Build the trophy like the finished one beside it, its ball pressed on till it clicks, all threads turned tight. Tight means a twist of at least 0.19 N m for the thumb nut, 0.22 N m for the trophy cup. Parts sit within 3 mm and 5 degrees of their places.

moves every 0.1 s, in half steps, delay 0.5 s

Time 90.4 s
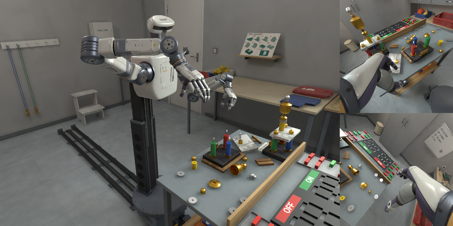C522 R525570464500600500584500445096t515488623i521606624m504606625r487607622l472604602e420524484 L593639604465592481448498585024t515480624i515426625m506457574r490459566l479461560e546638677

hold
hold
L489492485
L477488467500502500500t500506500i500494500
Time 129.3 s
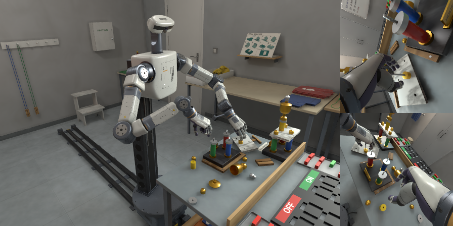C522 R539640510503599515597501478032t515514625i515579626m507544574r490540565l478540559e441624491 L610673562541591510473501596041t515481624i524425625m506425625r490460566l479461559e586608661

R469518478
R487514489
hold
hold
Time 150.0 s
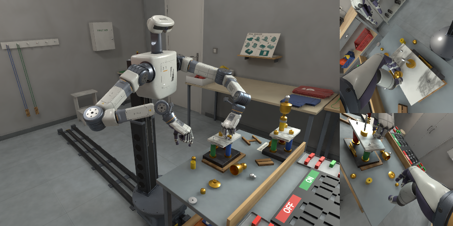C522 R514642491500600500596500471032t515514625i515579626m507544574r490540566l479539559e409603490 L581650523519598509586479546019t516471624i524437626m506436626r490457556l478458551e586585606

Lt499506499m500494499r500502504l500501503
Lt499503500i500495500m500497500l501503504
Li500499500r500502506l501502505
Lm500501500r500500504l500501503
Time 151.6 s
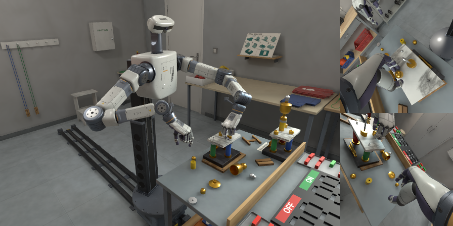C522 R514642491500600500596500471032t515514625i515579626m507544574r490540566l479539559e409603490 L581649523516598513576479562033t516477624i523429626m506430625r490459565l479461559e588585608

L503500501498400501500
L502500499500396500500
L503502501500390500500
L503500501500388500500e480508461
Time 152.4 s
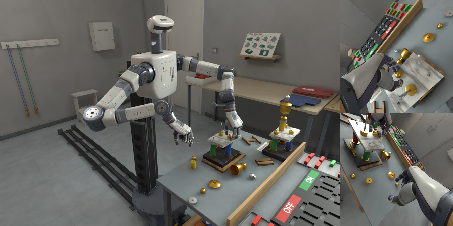C522 R514642491500600500596500471032t515514625i515579626m507544574r490540566l479539559e409603490 L581649523489598518447479582033t516477624i523429626m506430625r490459566l479461559e592581614

L498500504502390499500t499495500i500506500m500505500
L496502505500392500500e460522454
L496504505501398502500t500495500i500507500m500505500e466500457
L497504502501434502500t500495500i500507500m500505500
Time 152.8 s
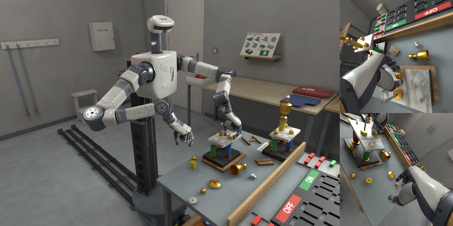C522 R514642491500600500596500471032t515514625i515579626m507544574r490540566l479539559e409603490 L582649523480598505406480527033t516477624i523429626m506430625r490459566l479461559e587584606

L500500500500484500500t500501500i500507500m500505500
L502500499500542500500t500501500i500501500m500506500
L502500496500586500500t501495499i499504499m500502499e531478531
L501500495500604500500t501488497i499506498m500503498r500500498l500499498
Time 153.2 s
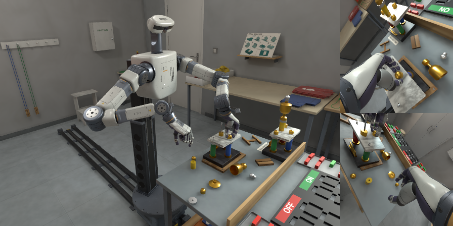C522 R514642491500600500596500471032t515514625i515579626m507544574r490540566l479539559e409603490 L581649523484598487420479443026t515474624i524433626m506433626r490459566l479461559e579588596

L501500495500610500500t501486497i499507498r500500497l501500497
L501500495500608500500t500488497m500504498
L500500496500608500500r500500497l501499497
L500500496500610500500r500500497l501500498
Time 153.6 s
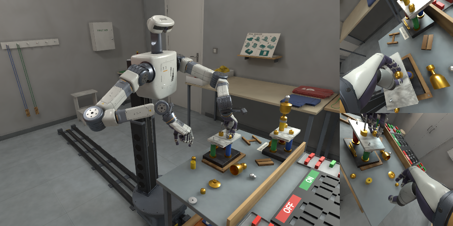C522 R514642491500600500596500471032t515514625i515579626m507544574r490540566l479539559e409603490 L581650523485598485431479431022t515474625i524438627m506438626r490459566l479461559e578587594

L498500497500612500500l500500498e529484550
L496500498498610501500i499507497r499500497l500500498
L496500498498608501500
L496500498500602500500t501487497i498508498m500505498r500499497l500499498e511494524
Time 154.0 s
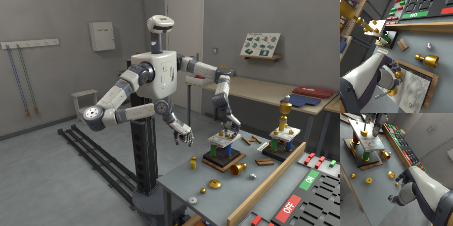C522 R514642491500600500596500471032t515514625i515579626m507544574r490540566l479539559e409603490 L581650523479598500402479500019t515472624i524438626m506437625r490459563l479461557e585583603

L497498499500598500500t501485496i498509497m500506497l500499498
L496498500500596500500r500499498
L496500500500594500500m500507497l500499499
L497498502500596500500r499499499l500499499
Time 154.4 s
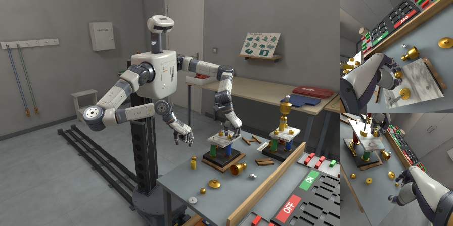C522 R514642491500600500596500471032t515514625i515579626m507544574r490540566l479539559e409603490 L581650522486598515433479571019t515472624i524438626m506437625r490459560l479461554e591580612

L497498502500598500500
L497498502500600500500
L498498504500606500500t500489497i499508498m500505498r500499499e474508450
L498498504500610500500t500490497
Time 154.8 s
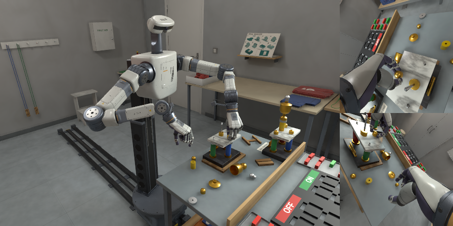C522 R514642491500600500596500471032t515514625i515579626m507544574r490540566l479539559e409603490 L581650522500598521497479598019t515471624i524438626m506437625r490459557l479459552e592580616

L499498505500612500500
L499498505500598500500t500494499i499505499m500503499
L499498503499556498500t500498500i500501500m500501500
L501498502501520497500t500501500i500498500m500498500
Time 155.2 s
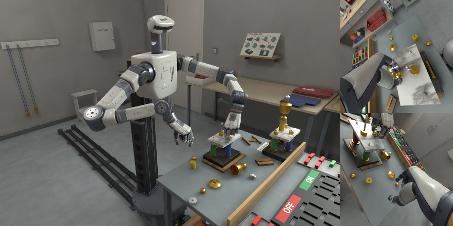C522 R514642491500600500596500471032t515514625i515579626m507544574r490540566l479539559e409603490 L581650522513598516562479576019t515471624i524437626m506437625r490458556l478458551e589585611

L501500502t500503500i500496500m500496500
L501500502500500500500t500506500i500491500m500494500r500501501l500500501
Li499493500m500494500r500502504l500501504
Lt500502500i499496499m500497500r500501504l500501503
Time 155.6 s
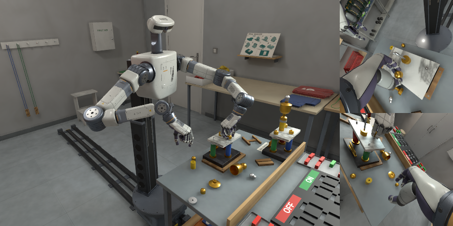C522 R514642491500600500596500471032t515514625i515579626m507544574r490540566l479539559e409603490 L581650522520598502597480511019t515472624i524438626m506437625r490457556l478458551e582585599

Lr500501507l501502505
Lm501500500l500501503
L499500498500486500500r500500504l500500503e507494508
L500498496500446500500r500500502l500500502
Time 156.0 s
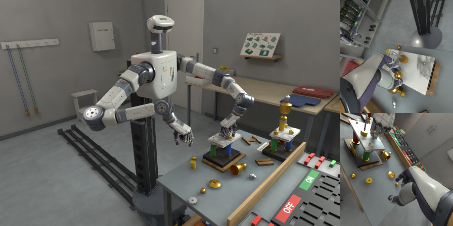C522 R514642491500600500596500471032t515514625i515579626m507544574r490540566l479539559e409603490 L581650523521598501598479502024t515474625i525435626m506434625r490457556l478458551e581585597

L501496495500408500500r500500502
L503498498500394500500l501500501e537498562
L503500498500392500500l501500501
L502500496498396501500
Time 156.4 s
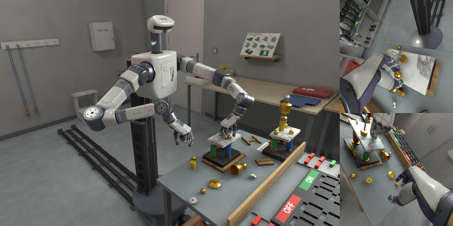C522 R514642491500600500596500471032t515514625i515579626m507544574r490540566l479539559e409603490 L581650523521598500598479503032t515477625i524429625m506430625r490459563l478460556e581585597

L501500497498400501500e524478537
L502500499500402500500l500501501
L504500500500404500500e511484519
L503500501498404501500
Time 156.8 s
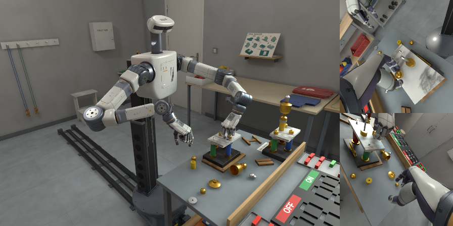C522 R514642491500600500596500471032t515514625i515579626m507544574r490540566l479539559e409603490 L581650522519598510586479546032t515477625i524429625m507430625r490459565l478460558e587585606

L503500501498404501500
L503498501500400500500
L502498499500396500500
L503500501500390500500e484502463
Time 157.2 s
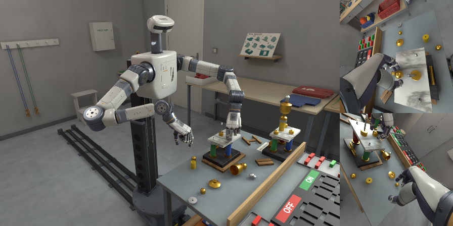C522 R514642491500600500596500471032t515514625i515579626m507544574r490540566l479539559e409603490 L581650522506598521523479595032t515477625i524429625m507430625r490459566l479461559e592580615

L503502501500390500500
L504500502500388500500
L500500504501390502500e468518449
L499502505503390501500
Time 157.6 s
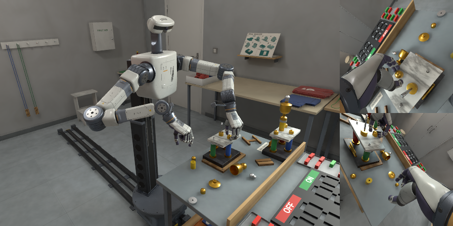C522 R514642491500600500596500471032t515514625i515579626m507544574r490540566l479539559e409603490 L581649523491598519456479587032t515477625i524429625m507430625r490459566l478461560e592580615

L499500503503390501500
L498502504501390502500t500494500i500504500m500505500e460518449
L498502504500390500500
L496504505502410499500t500494500i500504500m500505500
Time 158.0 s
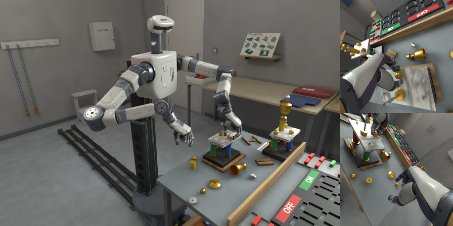C522 R514642491500600500596500471032t515514625i515579626m507544574r490540566l479539559e409603490 L581649522481598508410480539032t515477625i524429625m507430625r490459566l478461560e588582607

L497504502502454499500t500495500i500504500m500505500
L500502500500508500500t501500500i500504500m500505500
L503502498500560500500i500504500m500501499
L505502497500596500500i500505500m500500499e536480535
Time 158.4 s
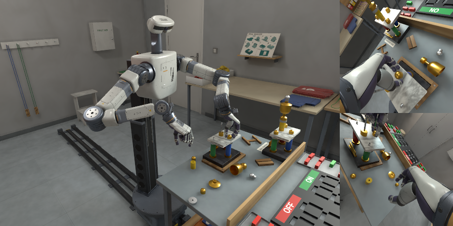C522 R514642491500600500596500471032t515514625i515579626m507544574r490540566l479539559e409603490 L581649522481598490414479453031t515476625i524430625m507430625r490459566l478461560e580586597

L502500496500608500500t500495499i500501500m500502499
L500498496500608500500t500488497i499502499m500505499r500500499l501499499
L500500496500610500500t500483495i499504498m499508498r500500497l501500497e538476550
L500500496498610501500t500483495i499506498m499509497
